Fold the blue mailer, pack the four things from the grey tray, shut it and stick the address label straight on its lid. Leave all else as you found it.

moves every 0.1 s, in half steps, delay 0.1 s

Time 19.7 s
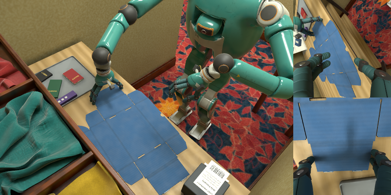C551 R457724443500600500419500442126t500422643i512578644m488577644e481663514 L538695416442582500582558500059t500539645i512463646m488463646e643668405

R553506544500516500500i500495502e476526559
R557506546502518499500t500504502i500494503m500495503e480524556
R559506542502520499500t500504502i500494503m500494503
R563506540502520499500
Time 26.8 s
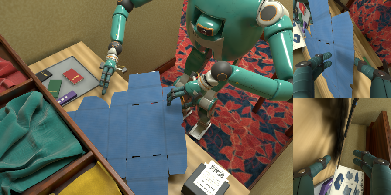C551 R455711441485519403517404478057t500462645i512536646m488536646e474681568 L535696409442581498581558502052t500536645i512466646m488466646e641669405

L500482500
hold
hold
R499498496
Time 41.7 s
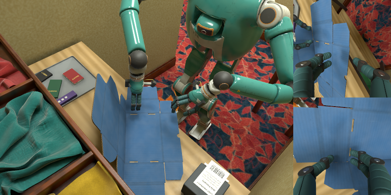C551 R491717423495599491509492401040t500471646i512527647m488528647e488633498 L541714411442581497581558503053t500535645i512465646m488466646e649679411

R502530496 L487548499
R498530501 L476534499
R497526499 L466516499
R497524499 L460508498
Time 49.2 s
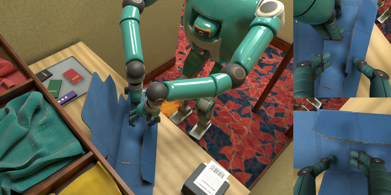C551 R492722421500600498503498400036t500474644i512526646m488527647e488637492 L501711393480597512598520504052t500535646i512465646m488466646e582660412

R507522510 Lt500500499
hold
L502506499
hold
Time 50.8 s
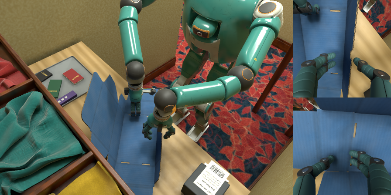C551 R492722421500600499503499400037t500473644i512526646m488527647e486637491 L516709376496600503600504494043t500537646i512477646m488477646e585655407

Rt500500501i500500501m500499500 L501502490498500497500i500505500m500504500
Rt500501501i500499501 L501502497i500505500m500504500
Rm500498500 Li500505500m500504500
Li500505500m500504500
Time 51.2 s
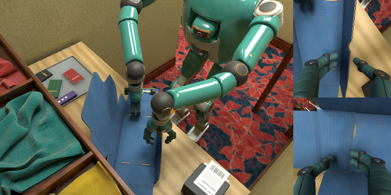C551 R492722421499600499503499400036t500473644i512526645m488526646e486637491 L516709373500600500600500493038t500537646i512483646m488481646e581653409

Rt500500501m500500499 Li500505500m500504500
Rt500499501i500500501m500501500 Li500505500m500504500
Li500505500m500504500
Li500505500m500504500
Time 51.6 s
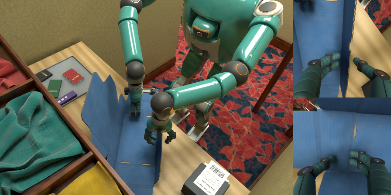C551 R492722421500600499503499400036t500473644i512526646m488525646e486637491 L516709373500600500600500493033t500537646i512488647m488486646e581653409

Rt500498501m500501500 Li500505500m500504500
Li500505500m500505500
Ri500501501 Lm500505500
Rt500499501i500500501 Lm500505500
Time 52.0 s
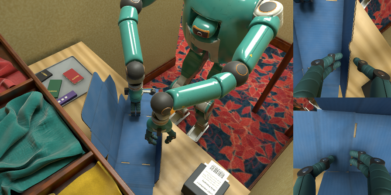C551 R492722421500600499503499400036t500473644i512526646m488526646e486637491 L516709373500600500600500493027t500537646i512494647m488490646e581653409

Rt500501501m500499500 Lt500497499i500502499m500501499
Ri500499501 Lt500487498i500508497m500507497
L500504500t500495500i500501500m500502500
Lt500496501i500499501
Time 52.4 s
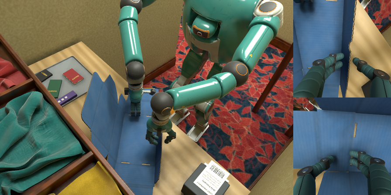C551 R492722421500600499503499400036t500473644i512526646m488526646e486637491 L516709373500600500600500493020t500533645i512497646m488495645e581653409

Rt500500501 Lt500497501
Rt500499501i500500501m500501500
Lt500495500
Lt500495500
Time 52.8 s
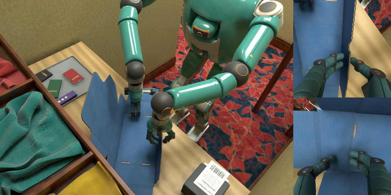C551 R492722421500600499503499400036t500473644i512526646m488526646e486637491 L517709373500600500600500493013t500527646i512497647m488496646e582653408

Rt500498501 Lt500495500
Lt500495500
Ri500501500 Lt500495500
Rt500499501 Lt500495498i500504498m500503498
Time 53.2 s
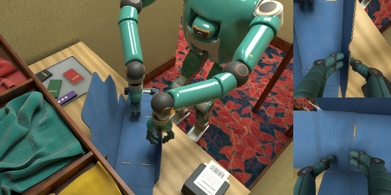C551 R492722421500600499503499400036t500473644i512526646m488526646e486637491 L517709373500600500600500493008t500522646i512497647m488496646e582653408

Ri500500501 Lt500486494i500511494m500511495
Rt500500501i500499501m500499500 Lt500478489i500518490m500517491
Rt500501501m500498500 Lt500477489i500518490m500517491
Lt500478489
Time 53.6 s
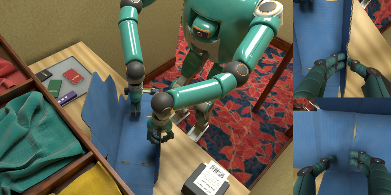C551 R492722421500600499503499400036t500473644i512526646m488526646e486637491 L516709373500600500600500493000t500516644i512501644m488501644e582653408

Rm500499500 L499506498
Rt500500501 L499512498t500478489
Rt500499501i500500501m500501500 L499516498
L499520498
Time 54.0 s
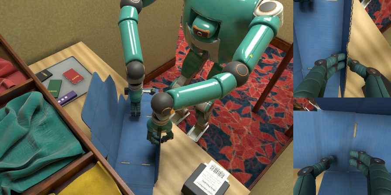C551 R492722421500600499503499400035t500474644i512526646m488525646e486637491 L516710373500600500600500493000t500515644i512501644m488501644e582653408

Rt500498501m500502500
L497520499
hold
L496520498
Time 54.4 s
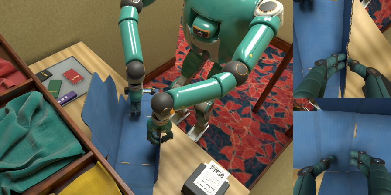C551 R492722421499600499503499400036t500473644i512526646m488527646e486637491 L516710373500600500600500493000t500515644i512501644m488501644e581653409

hold
Rt500499501m500499500 L499520498
hold
hold
R512484507493502500500t500501501i500496500m500496500
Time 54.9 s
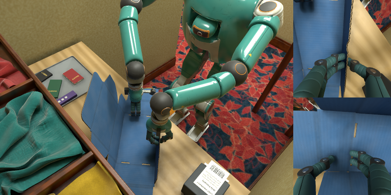C551 R492722421499600499503499400036t500474644i512526646m488527646e486637491 L516710373500600500600500493000t500515644i512501644m488501644e580653409

R527448508484504501500t500510498i500490498m500490498
R547424510472506502500t500520493i500483495m500483495
R570434519467506500500t500500501i500500501m500499501e471416543
R566452521473504499500t500498503i500500502m500500502
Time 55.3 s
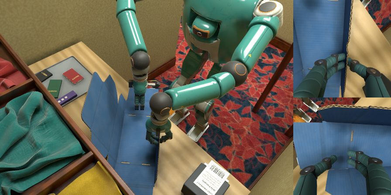C551 R498713423498599487501487401019t500482642i512518644m488518645e480627496 L516710373500600500600500493000t500515644i512501644m488501644e580653409

R534478511t500498503i500501502m500501502
R506498501t500497502i500502501m500501501
Rt500503499i500498499m500497499
R499502498500500500500t500511496i500491497m500491497 L499502498
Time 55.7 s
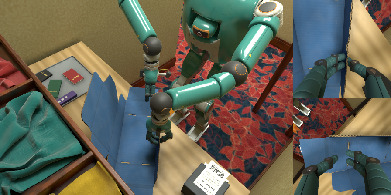C551 R506706425498597475499475403019t500482645i512518646m488517646e478619500 L516710373500600500600500493000t500515644i512501644m488501644e581653409

Rt500519492i500484495m500484494
Rt500517492i500486495
Rt500511495i500491497
Rt500505499
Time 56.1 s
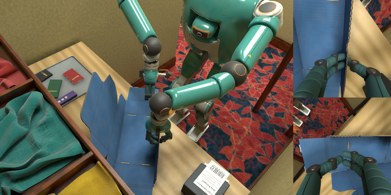C551 R506706425498597475499475403000t500496639i512506642m488505642e478618501 L515710373501600500600499493000t500515644i512501645m488501644e580653409

R500502500t500485507i500511505m500512505
R522490507494502499500t500484507i500513505m500513505 L502510499
R552474516487504499500 L504520499
R573472519484504501500 L506522501
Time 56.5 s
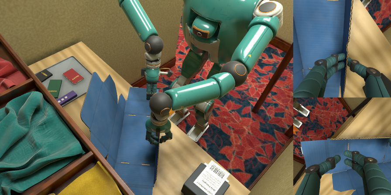C551 R510704426498596472498472404012t500485644i512514646m488514646e478617501 L515710373500600500600500493000t500515644i512501644m488501644e580653409

R579482518486504500500
R572506510486502500500t500499500
R557532503486502500500e523510473
R538562499487502499500
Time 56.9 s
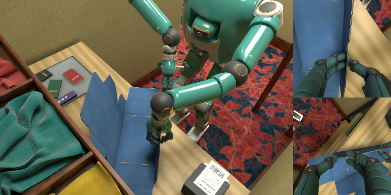C551 R526702429496592460496460408019t500481645i512518647m488517647e482613499 L516710373500600500600500493000t500515644i512501644m488501644e581654409

R521584496487502499500 L500520500500500500500
R496578505490502499500
R472550519493502500500
R451522523e466510532 L503520501
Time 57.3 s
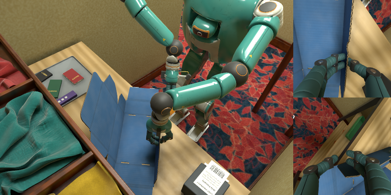C551 R528717430496588453494453412020t500481645i512518647m488518647e483624495 L516710373500600499600500493000t500515644i512501644m488501644e581654409

R438510519e465494538
R433502504e469490537
R431502490500500500500e477492530
R435500474497500499500e488492518
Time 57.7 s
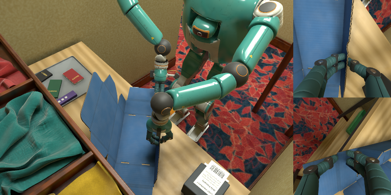C551 R515719433496588452494452413020t500481645i512518647m488518647e476625502 L516710373500600499600500493000t500515644i512501644m488501644e582654408

R444502458
R455500443
R474500436497500499500m500501500
R494498432492500498500
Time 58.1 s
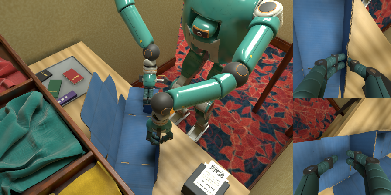C551 R504719423496587451494451413019t500481645i512518647m488517647e475624503 L516710373500600499600500493000t500515644i512501644m488501644e582654408

R508496432488502496500e522516471
R523496437488502496500i500501500
R535494441488500496500
R528498460
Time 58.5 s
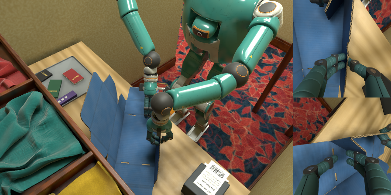C551 R507718409497583444492444417019t500481645i512517646m488518647e480627497 L516710373500600499600500494000t500515644i512501644m488501644e582654408

R513500484496500498500i500502500
hold
hold
R499502498
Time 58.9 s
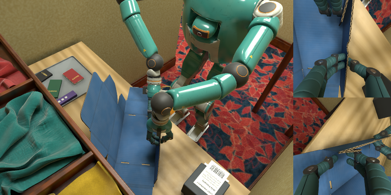C551 R510717406498581442492442419020t500481645i512518646m488518647e482629495 L516710373500600499600500494000t500515644i512501644m488501644e582654408

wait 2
Ri500501501
R485504517506500501500
R464506543511500505500
R463496563512500507500e474466534
R479482569512500504500e477458534
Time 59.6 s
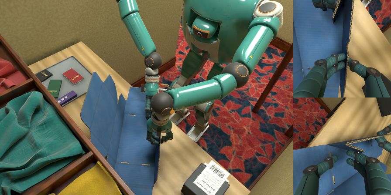C551 R507718411497583445493445417021t500481645i512519647m488518647e479628497 L516710373500600499600500494000t500515644i512501644m488501644e582654408

R490482547i500499500e487466523
R496498519e496488508
R498500501e502496499
Re500500500
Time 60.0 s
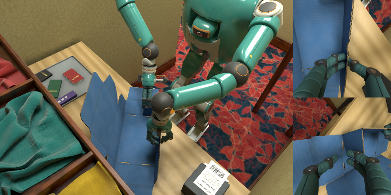C551 R504715421496586449494449414020t500481645i512518647m488518647e476621503 L516710373500600499600500494000t500515644i512501644m488501644e582654408

hold
R497502499501500502500
R482500527
R462496566502500499500
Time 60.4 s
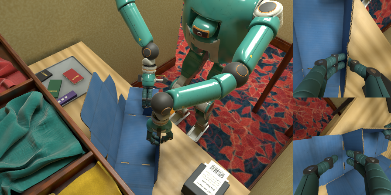C551 R504715421495586449494449414020t500481645i512518647m488518647e476621503 L516710373500600499600500494000t500515644i512501644m488501644e582654408

R444490585
R433486583502500499500e460468584
R421488569503500501500e469466580
R413490553e476472573
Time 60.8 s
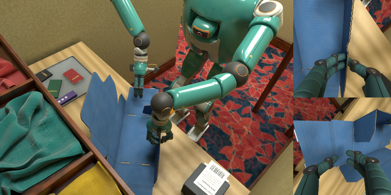C551 R493713438495586450494449414020t500481645i512518647m488518647e467617518 L516710373500600499600500494000t500515644i512501644m488501644e582654408

R411500532504500499500
R415506509
R431516486e495514503
R447524468502500499500e495532489
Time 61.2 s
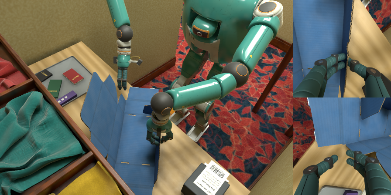C551 R474712446495587451494451413020t500481645i512518647m488518647e464613529 L516710373500600499600500494000t500515644i512501644m488501644e582654408

R468532452e505534461
R487532437503500501500
R517526460
R543508496
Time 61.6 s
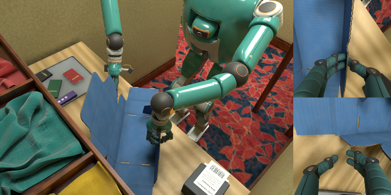C551 R467718437496588453493453412020t500481645i512518647m488518647e465620522 L516710373500600499600500494000t500515644i512501644m488501644e582654408

R559502514498500501500
R567500506i500500499
R567502489
R564502474
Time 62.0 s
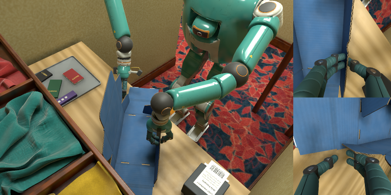C551 R478719437495588452494452412020t500481645i512518647m488518647e466620519 L516710373500600499600500494000t500515644i512501644m488501644e582654408

R557502460498500504500e524510453
R546502446498500508500
R534502435499498513500i500504502 L499520503502500499500
R512498432498498518500
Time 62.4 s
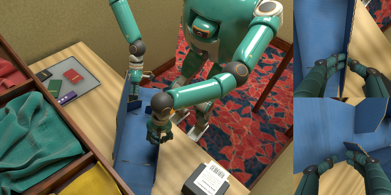C551 R490719429493587451495451413019t500481645i512516645m488518647e470622510 L516710372500600499600500493000t500515643i512502644m488501644e582654408

R492496433494500523500i500503501
R474496436492500524500i500501500
R461496444492498520500i500500499e521512474
R450496454490496514500i500499500e510510486
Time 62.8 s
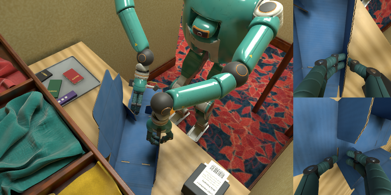C551 R489718415480583448503448415020t500481645i512519647m488516646e478625500 L516710372500600499600500493000t500515643i512502644m488501644e581654408

R459498470493498507500m500502501
Rm500502501
Rm500501500
hold
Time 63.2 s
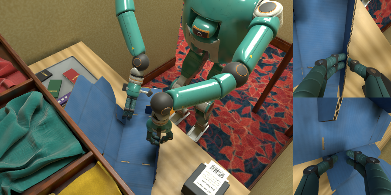C551 R482717408475579444508444417020t500481645i512518647m488518647e479626498 L516710372500600499600500493000t500515644i512502644m488501644e581654408

hold
Rm500499500
hold
Rt500499501
R521506517504500495500
R550508543510502486500
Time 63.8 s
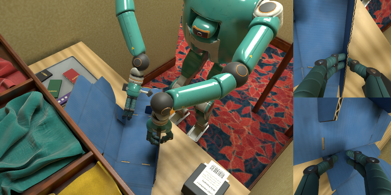C551 R483717409475579444508444417019t500482645i512518647m488518647e479626498 L516710372500600499600500493000t500515644i512502644m488501644e581654408

R552496557510502475500t500499500
R535482561506502462500e465468549
R518482541504500466500
R507492514
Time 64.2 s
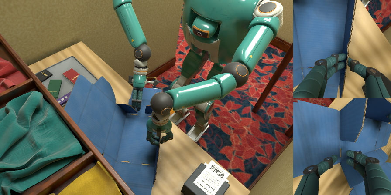C551 R493715421492586449495448414020t500480646i512518647m488517647e474622504 L516710372500600499600500493000t500515644i512502644m488501644e581654408

Rt500501500
hold
hold
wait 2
R498502497
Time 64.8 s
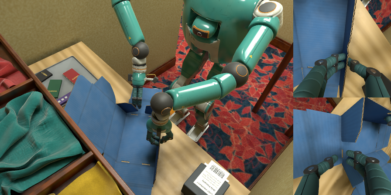C551 R493715422495586449494449414019t500481646i512518647m488517647e473621507 L516710372500600499600500493000t500515644i512502644m488501644e582654408

hold
hold
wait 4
L497520502
L495520503
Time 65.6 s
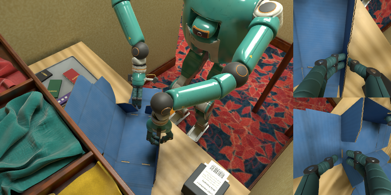C551 R493715422495586449494449414019t500481646i512518647m488517647e473621507 L516710372500600499600500493000t500515644i512502644m488501644e581654408

L494520502
L495520503
hold
hold
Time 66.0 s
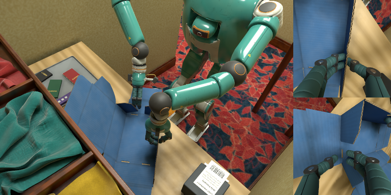C551 R493715422495586449494449414019t500481646i512518647m488517647e473621507 L515710373500600499600500493000t500515643i512502644m488501644e580653409

R503500541t500496500i500503500m500504500
R507500584497502499500t500488500i500512500m500512500
R510500602493502500500t500480500i500520500m500520500
R513500599493500500500t500475500i500525500m500525500
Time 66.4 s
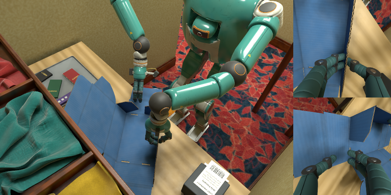C551 R495715434495585448493448415032t500474646i512524647m488524647e469620513 L515710373500600499600500493000t500515643i512502644m488501644e580653409

R519506598491500501500t500479500i500522500m500522500
R524512594488502501500e469536576
R529526591484502501500t500494499i500507499e474554570
R532540582479502502500
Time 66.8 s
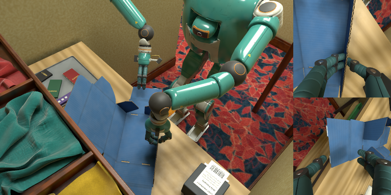C551 R499716455494580441493441420079t500451646i512548647m488547647e460626531 L515710373500600499600500493000t500515643i512502644m488501644e580653409

R536560565478502503500
R536576548475502502500
R533588524475502502500e514626524
R524590503475502502500e524614511
